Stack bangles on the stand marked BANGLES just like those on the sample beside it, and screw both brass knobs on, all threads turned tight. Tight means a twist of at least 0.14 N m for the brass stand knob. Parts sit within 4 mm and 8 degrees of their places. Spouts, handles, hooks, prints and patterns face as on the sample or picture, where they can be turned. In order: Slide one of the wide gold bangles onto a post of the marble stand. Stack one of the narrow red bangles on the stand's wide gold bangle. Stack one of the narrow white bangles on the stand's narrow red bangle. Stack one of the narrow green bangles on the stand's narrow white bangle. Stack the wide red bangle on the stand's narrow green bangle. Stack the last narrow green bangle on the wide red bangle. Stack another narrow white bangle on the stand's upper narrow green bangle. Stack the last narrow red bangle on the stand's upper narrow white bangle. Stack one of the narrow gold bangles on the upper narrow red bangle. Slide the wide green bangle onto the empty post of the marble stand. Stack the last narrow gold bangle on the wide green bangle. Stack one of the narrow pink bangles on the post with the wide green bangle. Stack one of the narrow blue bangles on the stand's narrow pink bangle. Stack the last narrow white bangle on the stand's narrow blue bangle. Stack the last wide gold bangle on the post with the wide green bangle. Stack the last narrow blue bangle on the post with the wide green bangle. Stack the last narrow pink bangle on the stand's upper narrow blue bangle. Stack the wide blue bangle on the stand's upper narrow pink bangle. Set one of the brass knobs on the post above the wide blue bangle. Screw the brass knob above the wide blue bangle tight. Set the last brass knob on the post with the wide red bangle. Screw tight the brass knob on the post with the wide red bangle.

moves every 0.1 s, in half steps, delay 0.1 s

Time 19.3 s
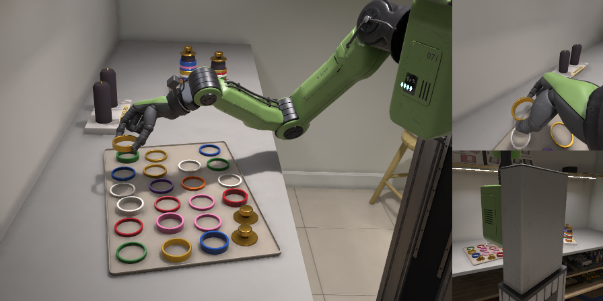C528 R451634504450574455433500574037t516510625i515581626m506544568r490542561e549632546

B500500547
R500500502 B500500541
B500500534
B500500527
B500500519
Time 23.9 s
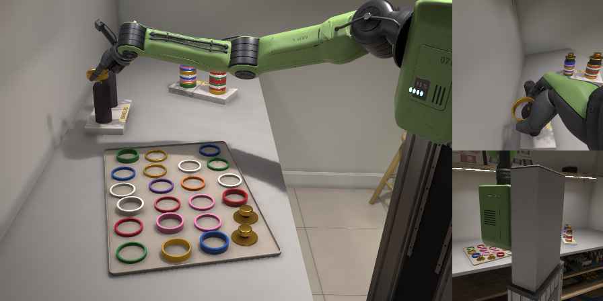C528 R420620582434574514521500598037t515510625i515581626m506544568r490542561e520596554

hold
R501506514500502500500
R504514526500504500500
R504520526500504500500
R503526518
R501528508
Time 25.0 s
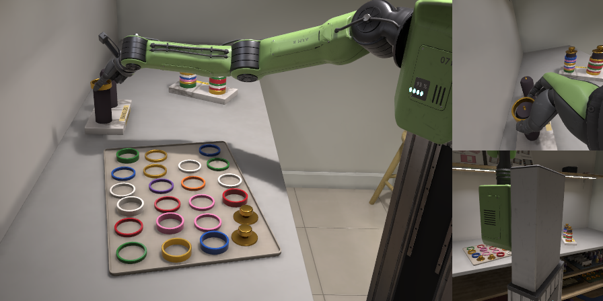C528 R420630588434573515522500598037t515510625i515581626m506544568r490542561e521598554

R500552500500492502500
R500556500500490500500
R500556500500488500500t499505500
R500556502500486500500
R500554502500486500500
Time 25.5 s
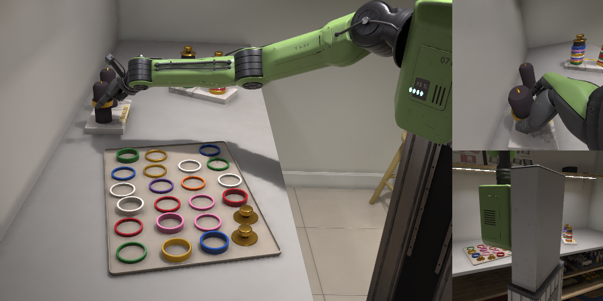C528 R420644588431572509514500599037t516510625i515581626m506544568r490542561e524603554

R500548502500486500500
R500534500500488502500
R500522500500492500500
R502510500500496500500
hold
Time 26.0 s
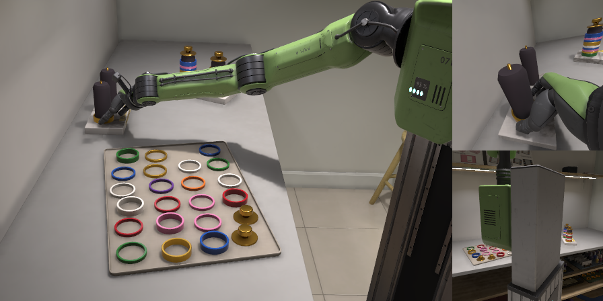C528 R420655588431572501502500600037t515510625i515581626m506544568r490542561e525606553

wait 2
Rt500502500i500497500
Rt501500500i500499500
Rt500498500i500502500
R500500500t500497500i500503500
Rt500496500i500505500
hold
Rt500499500i500504500
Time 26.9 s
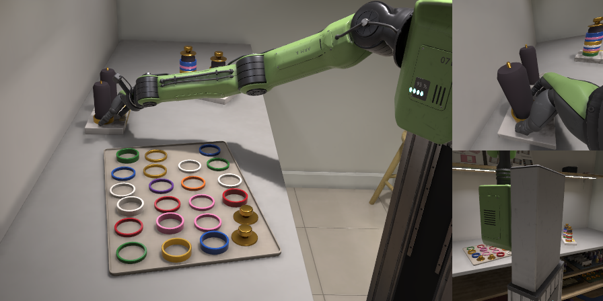C528 R420655588430572501502500600042t516507625i515583626m506544568r490542561e525606553

Ri500503500
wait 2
Rt499500500i500502500m500500506r500499505
Rt499502500i500497500m500500505
Rm500500501r500500501
R504498500500504500500t500503500m500500497r500500498
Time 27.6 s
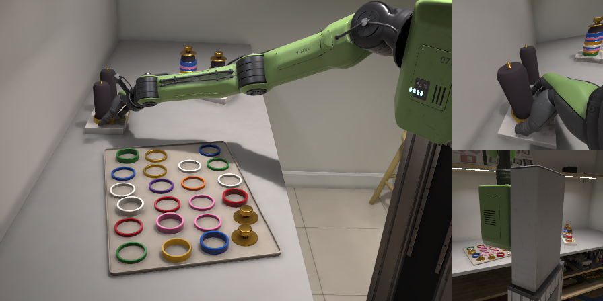C528 R420655588430572501502500600045t515506625i515588626m506544573r490541565e525606553

R510492499500508500500t500500499i500502500m500499500r500499500
R508492499m500500503r500499503
R504496500500502500500
hold
hold
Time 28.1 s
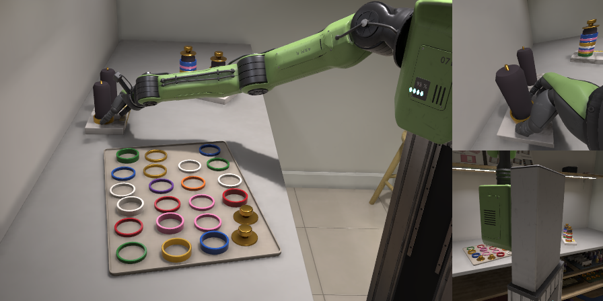C528 R422654588430572504505500600044t515506624i515587626m506544574r490540566e526607554

R508492499500506500500
R516486497500514500500
R524480494500518500500
R526474494500522500500
R528472496500524500500
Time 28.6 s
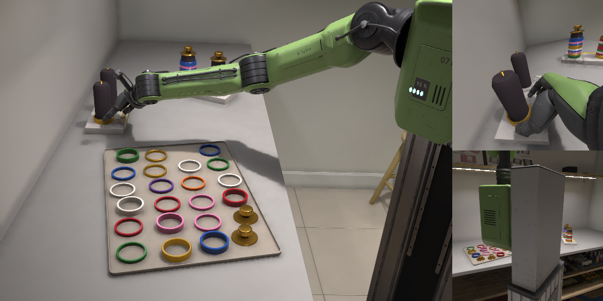C528 R426651587431572512516500599044t515506624i515587626m506544574r490540566e527607556

R530474494502522500500
R529474486507512491500
R528474474513500485500
R529480452515488481500
R527486432514478477500
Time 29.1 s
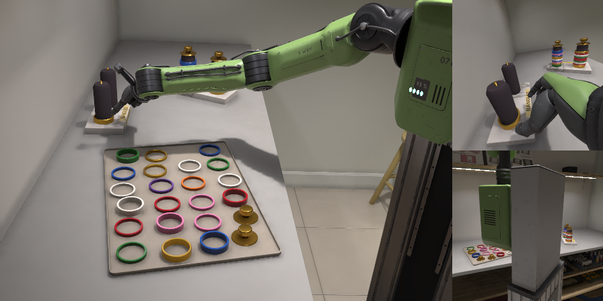C528 R434644583438575523526492596044t515506624i515587626m506544574r490540566e529606559

R526490416510472477500
R523494406507470481500
R523498400505468484500
R523500400503464486500
R523500398501464490500
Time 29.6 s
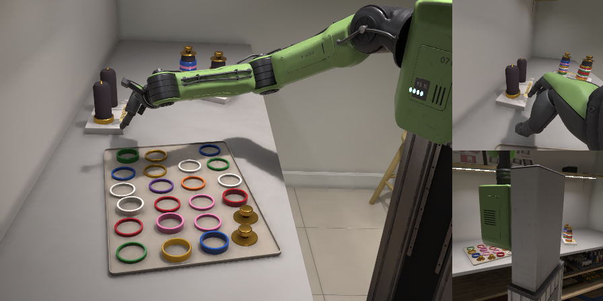C528 R441642558447584514496481598044t515506624i515587626m506544574r490540566e533609561

R523500398497464492500
R524502396495464492500
R525502398496464494500
R527500398494464496500
R527500398492462499500
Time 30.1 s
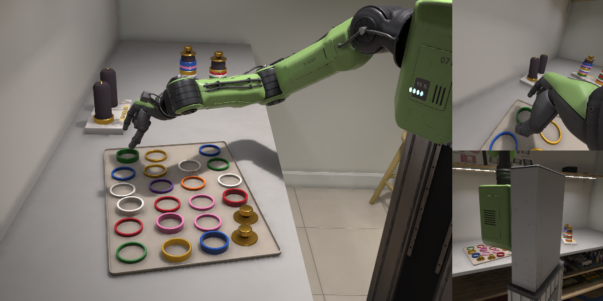C528 R448642530451587495462484591044t515506624i515587626m506544574r490540566e537615558

R528500396492462499500
R531502397490464499500
R531502397488466501500
R531502397486466501500
R532502395486466503500
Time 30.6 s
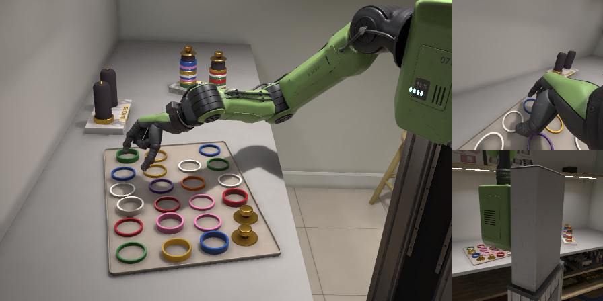C528 R457642502457586471433492574044t515506624i515587626m506544574r490540566e541624551

R535506397486468503500
R533514403486470501500
R530520412488474499500
R521526436494480498500
R513528463498486496500
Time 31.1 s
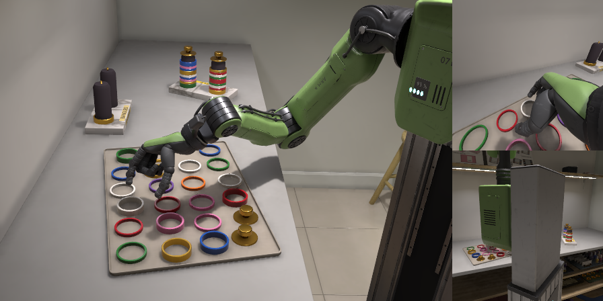C528 R466645475468581451416499554044t515506624i515587626m506544574r490540566e548635538

R507520483
hold
hold
hold
hold
R500500500
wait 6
R500500502
hold
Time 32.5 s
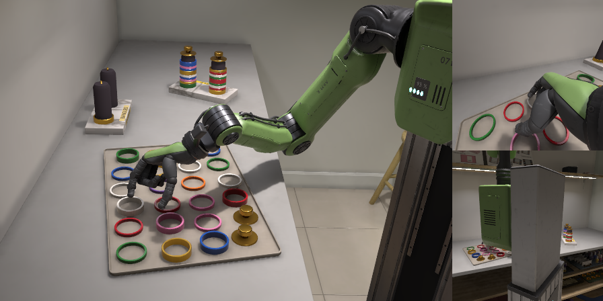C528 R467649472471581450413500550044t515506624i515587626m506544574r490540566e550638534

hold
hold
R489504491500498500500
R479508482500496500500
R470514474500494500500
R466522474500494500500
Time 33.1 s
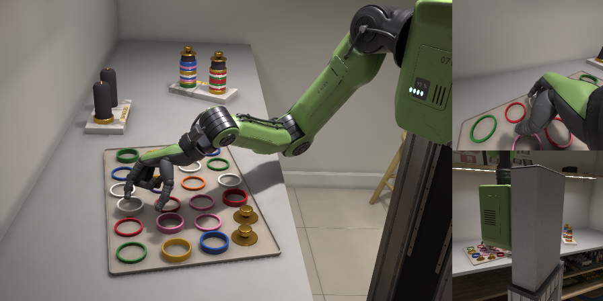C528 R465650471472581449413500549044t515506624i515587626m506544574r490540566e550638532

R472526480500494500500
R483528487500494500500
R492526495
R498522500500498500500
R500520500500498500500
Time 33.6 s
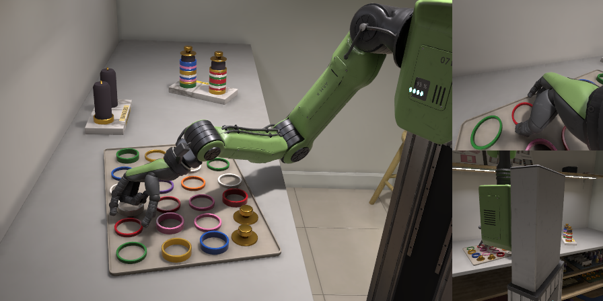C528 R458657466474581448410500545044t515506624i515587626m506544574r490540566e548639526

R500518500500498500500
R500510500
hold
Rt499500501
hold
Rt499505501i500497500
Rt499504500i500496500
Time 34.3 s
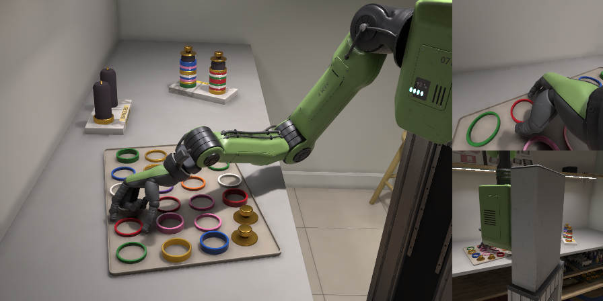C528 R459660466475581448410500543044t516507625i515588626m506544574r490540566e549639526

R498500500t499502500i500496500
R496500502t499502500i500496500
Rt499502500i500496500
Ri500496500
Rt499503500i500496500
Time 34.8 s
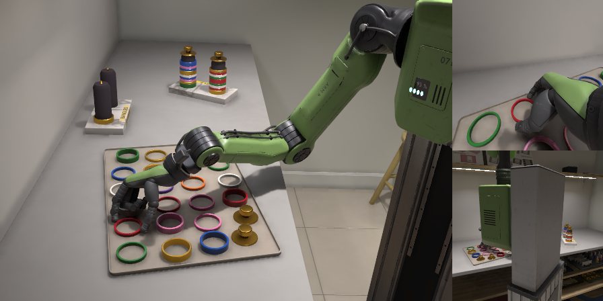C528 R458660466475581448410500544039t516509625i515582626m506544574r490540566e549639526

Ri500495500
Rt499501500i500498500r500500499
Rm500500498r500501498
Rt499502500i500498500
Rm500500498r500500498
hold
R500498500
R500484500500502500500
R500464504500504500500
R497446520500512500500
